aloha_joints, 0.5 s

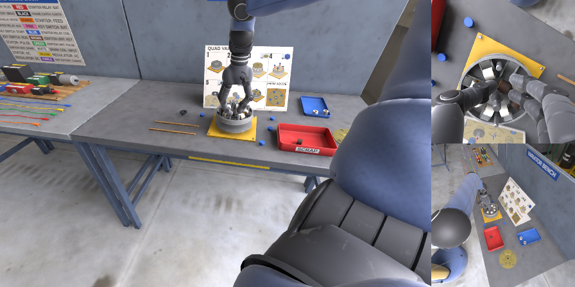R joints -7 124 4 117 -68 27 68, 567 -585 107, 3 1 -100, 52 85 3, 20, tips 0 -22 176, 15 20 178, -15 21 178. Torso joints 537. Base. Head -43 39. Camera 116 -66 483, 57 -53 -63, -68 -73 0
[-0.122, 2.167, 0.072, 2.046, -1.181, 0.474, 1.185, 0.13, 0.000, -0.022, 0.176, 0.015, 0.020, 0.178, -0.015, 0.021, 0.178, 0.537, 0.000, 0.000, 0.000, -0.748, 0.678]

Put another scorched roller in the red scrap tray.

[-0.124, 2.166, 0.073, 2.047, -1.179, 0.472, 1.188, 0.13, 0.000, -0.022, 0.177, 0.015, 0.020, 0.178, -0.015, 0.021, 0.178, 0.537, 0.000, 0.000, 0.000, -0.748, 0.678]
